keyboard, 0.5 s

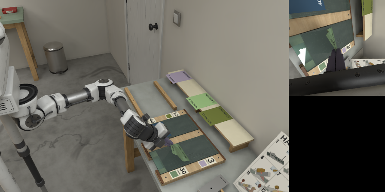R 113 783 671, 65 72 26, 67 -70 27, 0. Base. Camera 1732, 0 62 79, 100 -1 0

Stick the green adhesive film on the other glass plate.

> a8 f8 s3
